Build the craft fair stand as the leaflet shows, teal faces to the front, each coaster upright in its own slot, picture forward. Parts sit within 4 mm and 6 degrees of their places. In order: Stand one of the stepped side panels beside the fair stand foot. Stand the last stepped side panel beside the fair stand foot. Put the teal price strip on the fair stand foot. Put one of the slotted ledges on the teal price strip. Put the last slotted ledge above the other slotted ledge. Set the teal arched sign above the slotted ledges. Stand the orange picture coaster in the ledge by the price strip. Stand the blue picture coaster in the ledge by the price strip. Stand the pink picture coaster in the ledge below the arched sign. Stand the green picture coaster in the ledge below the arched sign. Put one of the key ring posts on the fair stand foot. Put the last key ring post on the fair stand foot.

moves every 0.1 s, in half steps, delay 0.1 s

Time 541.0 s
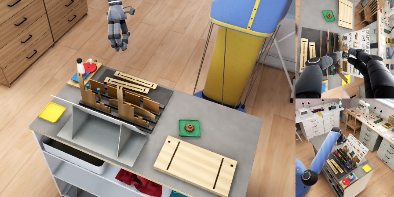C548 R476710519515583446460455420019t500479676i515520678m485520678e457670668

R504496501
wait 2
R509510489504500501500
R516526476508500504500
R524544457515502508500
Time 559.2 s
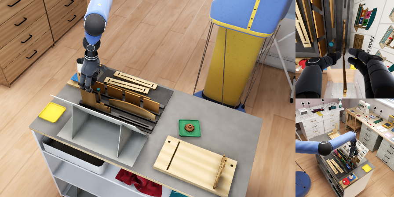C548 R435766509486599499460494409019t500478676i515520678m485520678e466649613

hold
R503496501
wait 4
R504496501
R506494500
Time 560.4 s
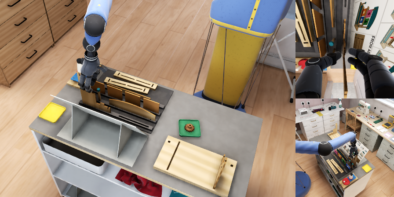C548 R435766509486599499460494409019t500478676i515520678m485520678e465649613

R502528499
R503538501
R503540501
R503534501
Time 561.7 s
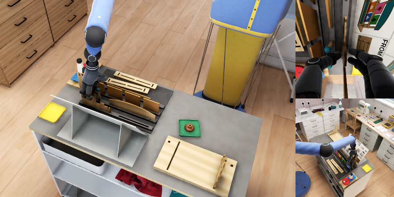C548 R435780509486599499460494409016t500480676i515518678m485519678e465656611

Rt500504500i500495500m500495500
Rt500504500i500495500m500495500
Rt500504500i500495500m500495500
Rt500504501i500495500m500495500
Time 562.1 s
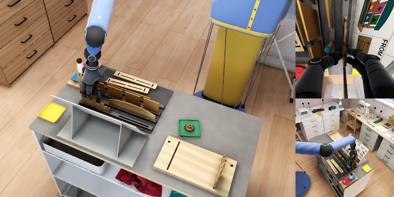C548 R435780509486599499460494409006t500485676i515513678m485513678e465656611

Rt500499500i500495500m500495500
Rt500504498i500497498m500497498
Rt500512494i500492496m500491496
Rt500520490i500488493m500487493
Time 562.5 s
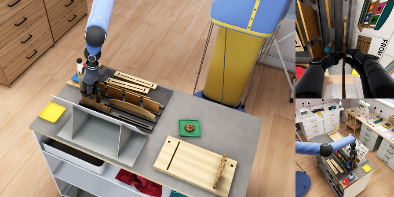C548 R435780509486599499460494409003t500485677i515510678m485510678e465656611

Rt500521490i500486493m500486493
R504492501i500485493m500485493
R504480501i500486494
R503468501
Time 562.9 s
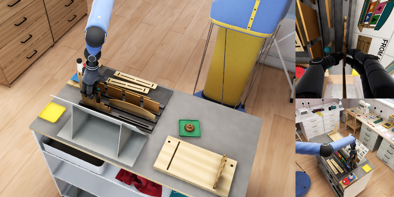C548 R435780509486599499460494409000t500487676i515509677m485510677e465655611

R504456501
R510452497500498500500
R529454485502494499500
R549456470502490499500e514480470
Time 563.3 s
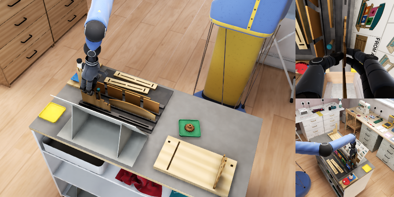C548 R438770508486599499462494408000t500487676i515510677m485510678e466651612

R569458453500480500500e518474463
R582458447502470499500
R588460445501466497500
R592464446501464497500
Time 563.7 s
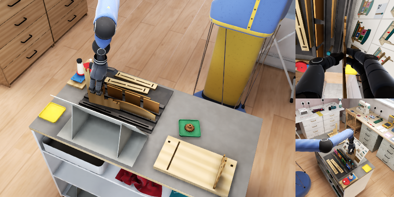C548 R454762496487599497481494402000t500487676i515510677m485510678e470645604

R595470449501464497500e524484455
R598476450499464498500e525482454
R599482456499462498500e524486457
R603488461501462497500
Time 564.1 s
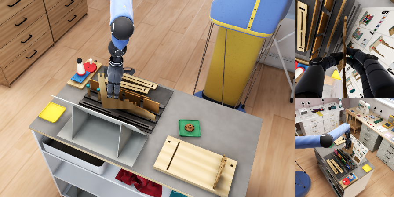C548 R475757486489599494509495401000t500487676i515510677m485510678e475640596

R604490463501462497500
R602490464501462497500e525494459
R602484464499462496500e528490456
R604478463499464498500e530486457
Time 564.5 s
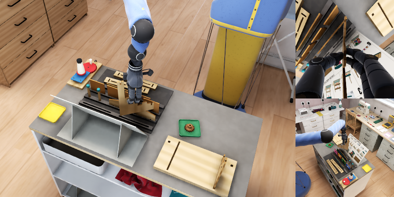C548 R497755478493599492538495407000t500487676i515510677m485510678e481638586

R600476458499464498500e535488451
R596478453501462497500e541492443
R584494442501462497500e547502435
R572512429501462497500e553510429
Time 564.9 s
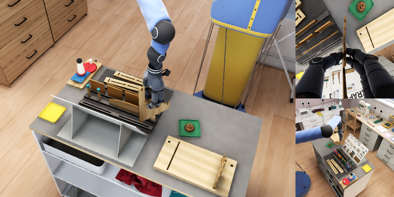C548 R516752469496600491559495420000t500487676i515510677m485510678e490635574

R559528421501464497500
R553534414499464498500
R544540413499464498500
R538544415499466498500
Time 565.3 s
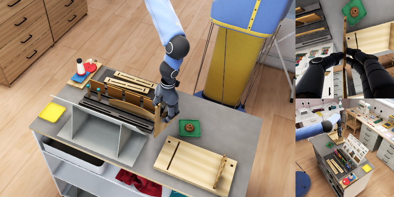C548 R529759451500600492579495439000t500487676i515510677m485510678e504640557

R534548420497468499500e573542427
R530546428497472499500
R521536445496484501500
R514528464496494501500
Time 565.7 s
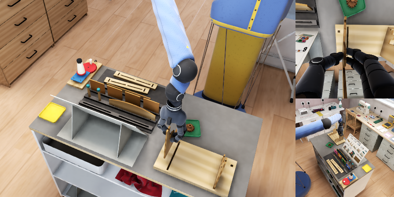C548 R536771432504600493591494459000t500487676i515510677m485510678e519648543

R505520484
R504514492
hold
hold
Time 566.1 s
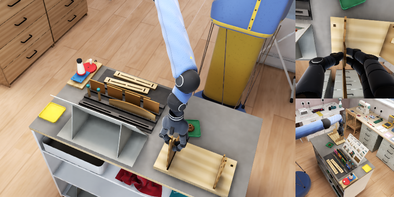C548 R537775429504600492591493460000t500487676i515510677m485510678e522652541

R503496501
hold
hold
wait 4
R506500500
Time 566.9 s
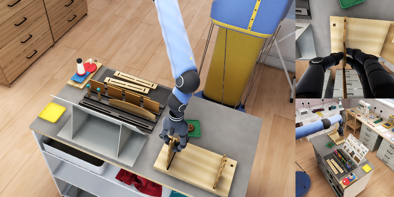C548 R537775429504600492591493460000t500487676i515510677m485510678e521651541

R508502500
R506506500
R503506501
R503508501
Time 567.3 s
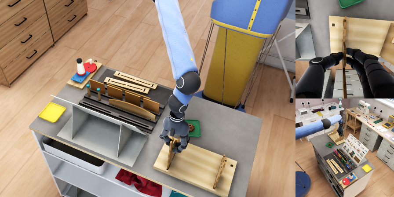C548 R537777429504600492591493460000t500487676i515510677m485510678e522653540

R503506501
R501504497
R499500496
R503500501498498501500
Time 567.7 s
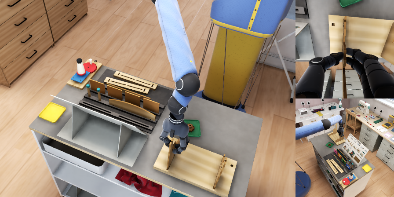C548 R537778428504600492591493460000t500487676i515510677m485510678e523654540

R506502506495498504500
R505502509493500504500
R506500511492502502500
R507502508494500502500
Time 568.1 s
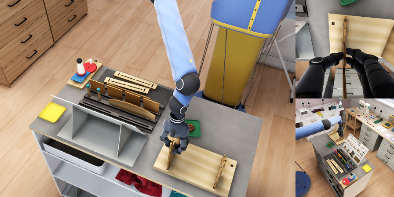C548 R537779429502599488592494460000t500487676i515510677m485510678e518653543

R506504505
R503504503
R503504503
R503504503498500501500
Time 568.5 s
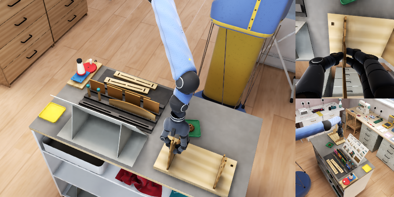C548 R538781430501599487592493461000t500487676i515510677m485510678e517654543

R503504503
R503502503
hold
hold
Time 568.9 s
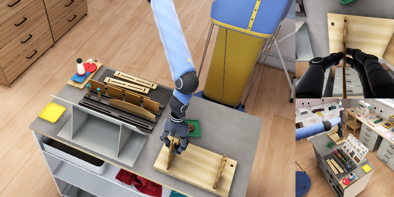C548 R538782430501599486592493461000t500487676i515510677m485510677e517655544

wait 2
Rt500512495i500491496m500491496
Rt500502499i500498499m500498499
Rt500499500i500501500m500501500
Rt500497500i500502500m500502500
Rt500497500i500503500m500503500
Rt500494500i500508500m500508500
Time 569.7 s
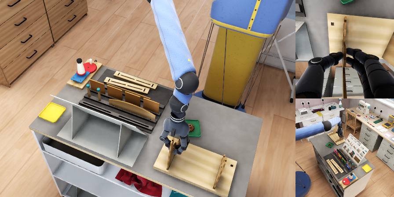C548 R538782430501599486592493461006t500484676i515512678m485512678e517655544

Rt500494500m500508500
Rt500496500
hold
hold
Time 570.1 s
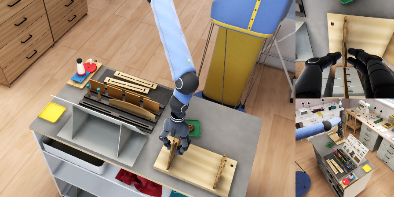C548 R538782430501599486592493461018t500479676i515519678m485520678e517655544

R503490501i500501500
R503470503
R505446509e503472501
R509424522500502500500e493452513
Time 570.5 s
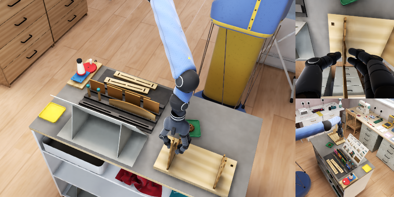C548 R538776431501599486592493461019t500479676i515520678m485520678e516651545

R515416541500508500500t500499500
R519430565499518498500t500503499i500497499m500497499
R514454586499528496500t500499500i500500501m500499500
R499474597499534496500t500504499i500497499m500497499e432490565
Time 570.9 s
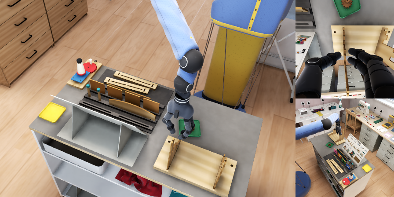C548 R541761444500599484586492450017t500480675i515519677m485519677e505641556

R482488602500536494500t500508497i500494498m500494498e429498573
R467496601500538494500t500511496i500491496m500492497e428506577
R457500597498538494500t500497502i500501501m500502501e429512581
R454502594498538494500t500497502i500501501m500501501e433516582
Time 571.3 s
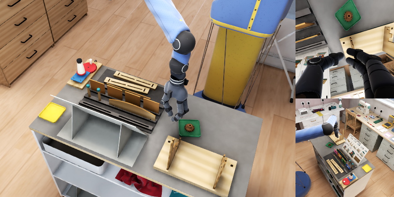C548 R534760465499598482568487428004t500487673i515513675m485513676e489640574

R454506592500538494500t500493504i500505503m500505503e438518582
R455508592500538494500e444520581
R460510594499538496500t500498501m500502501e447520584
R465512597499536496500e451522585
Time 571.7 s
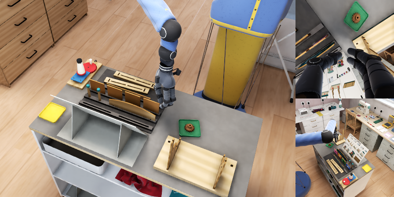C548 R522762488497598480541483410015t500480677i515517678m485518678e476643593

R472514597499536496500e455524583
R478516597498538494500e461524582
R480522596498538494500e463526583
R471528595499538496500e466532584
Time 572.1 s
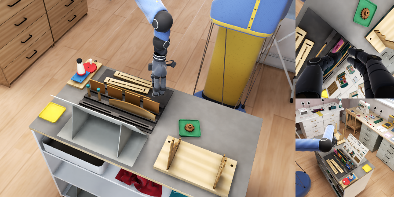C548 R517766507496598479516480403015t500480677i515517678m485518678e466647612

R460532586499536496500e470530585
R444538574499536496500e473532586
R431542561498538494500e476538583
R424546551498538494500e481540573
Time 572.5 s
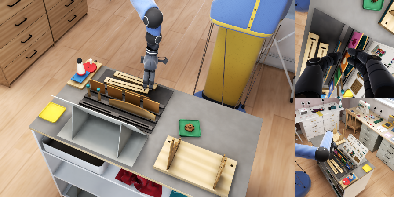C548 R504775523493597479488478403015t500480677i515517678m485518678e460654630

R419550542497536497500e485540566
R423548535497534497500e489532558
R436544531497528499500
R454534521498514501500
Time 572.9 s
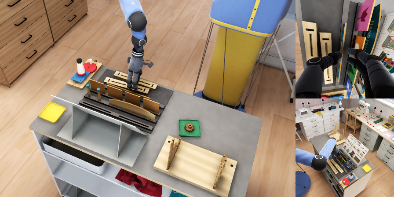C548 R487786531491597479463477410015t500480677i515517678m485518678e458661642

R471524513500506500500
R486518509
R495512504
R501504502
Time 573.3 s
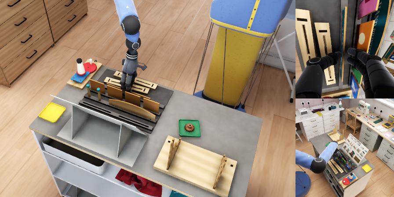C548 R482791533491597480461478411015t500480677i515517678m485518678e457664644

hold
hold
hold
hold
R502508499498498501500
